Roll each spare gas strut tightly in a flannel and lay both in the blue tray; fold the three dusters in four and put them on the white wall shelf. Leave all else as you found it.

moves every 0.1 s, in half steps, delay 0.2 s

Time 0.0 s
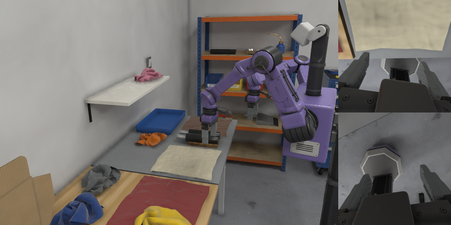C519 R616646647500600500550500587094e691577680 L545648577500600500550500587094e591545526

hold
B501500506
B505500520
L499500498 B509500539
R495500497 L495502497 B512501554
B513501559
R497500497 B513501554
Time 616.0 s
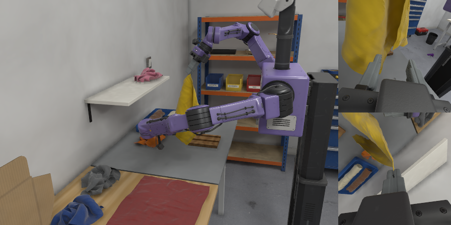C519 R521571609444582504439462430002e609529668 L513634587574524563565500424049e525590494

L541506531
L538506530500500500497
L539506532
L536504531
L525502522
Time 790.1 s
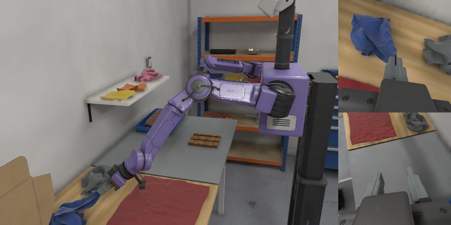C519 R528604630454564439413483546046e630585693 L429662490424565507512503599002e525567512

L527528521
hold
hold
hold
L502500499
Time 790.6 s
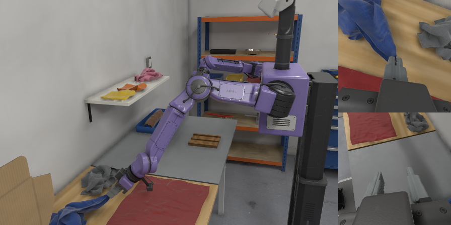C519 R528604630454564439413483546046e630585693 L436669496429569511515500599002e525568514

hold
hold
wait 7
L513502509499502498500
L526506515
L534508523499504498500
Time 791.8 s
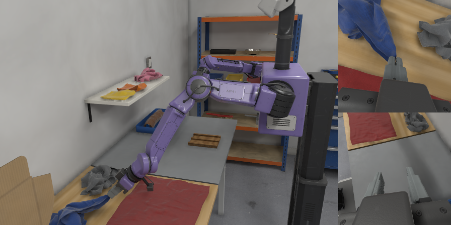C519 R528604630454564439413483547046e630585693 L436669496429569511515500599002e525568514

L537510524499504498500
L532510522499504498500
L524510518499504498500
L509512510501504498500
L494514502
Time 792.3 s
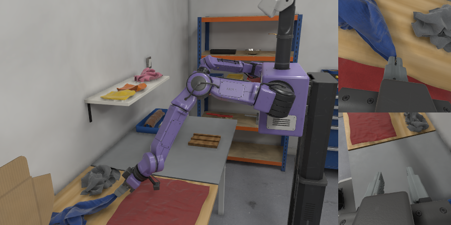C519 R528604630454564439413483547046e630585693 L443671500430570512518500598002e526566519

L478514496
L468514491500502500500
L463514488
L463516488500502500500
L465516488500502500500
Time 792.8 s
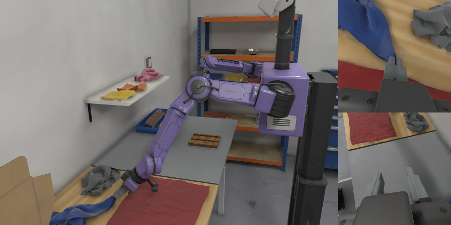C519 R528604630454564439413483547046e630585693 L440674500431571514519500598002e526569517

L465516490
L467516489
L467518489
L468518491
L470518490
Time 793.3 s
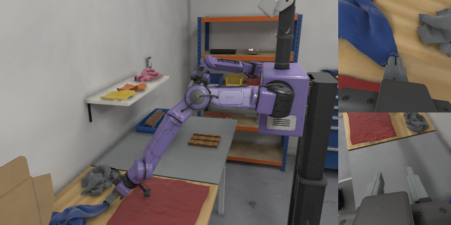C519 R528604630454564439413483547046e630585693 L433677498431571515520500598002e524576510

L479512492
hold
hold
hold
hold
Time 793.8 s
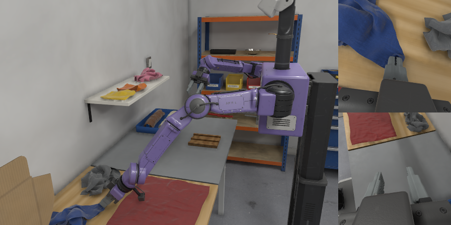C519 R528604630454564439413483547046e630585693 L428680496431571515520500598002e524583506

R501494504505504503500 L501500502500500500511
R503490510509508503500 L501500502500500500523
R501484516512510507500 L502496501
R498482521514510506500 L506494498
R492480528520512511500 L510488499
R483478532527516513497 L514484498
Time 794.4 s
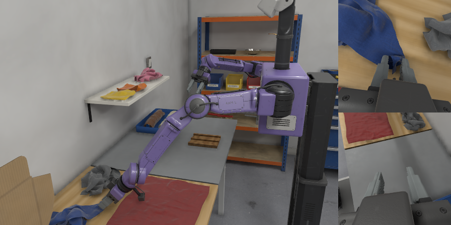C519 R528603632451566443415480549046e631584693 L428680497431571515520500598025e524583506

R476476539532518515500 L518480499
R472472544532520517500 L522478496
R470470547533520519500 L524476495
R469470549533520519500 L524476495
R467470550533518519500 L527474498
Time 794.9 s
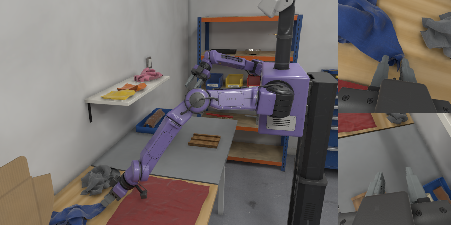C519 R524598639440570461423463552043e631582693 L431677496431571515520500598025e524577508

R463470551535518519497 L527470500500502500505
R459472552533516519500 L530464503496506499500
R456474553533514519500 L533460505491514497510
R454476554533510519500 L536454510488518495500e513446523
R449478553536510521500 L537450512486520496505
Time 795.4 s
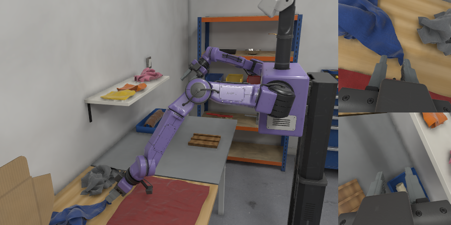C519 R517592649427567487437440549040e628581693 L436671496431571515521500598030e525568510

R448478556536510521500 L538450514486520496500
R447478554534510521500 L538450514486520496505
R449478553533508519500 L538450514486522496500
R452480548533508519500 L538450516488522495500
R456484542528508517500 L537450520488524495500
